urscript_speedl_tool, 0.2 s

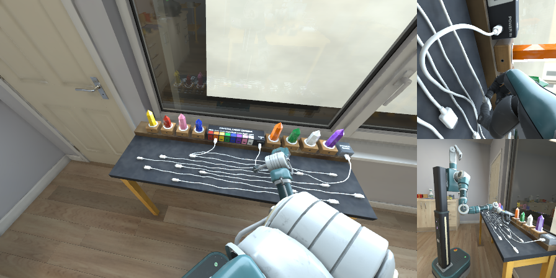R 385 661 425, 65 76 -2, 3 1 100, 1, tips 19 35 107, 19 57 108, 6 44 63, -10 42 56, -22 42 51. Base. Head -35 48. Camera 693, 0 75 67, 100 0 0

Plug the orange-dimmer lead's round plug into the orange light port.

speedl(in_tool([-0.037, -0.006, -0.042, -0.42, 0.00, -0.51]), a=5)
rq_move(255)
set_thumb([0.000, 0.000, 0.000])
set_index([0.000, 0.000, 0.000])
set_middle([0.000, 0.000, 0.000])
set_ring([0.000, 0.000, 0.000])
set_little([0.000, 0.000, 0.000])
set_base([0.000, 0.000, 0.00])
set_head([0.00, 0.00])
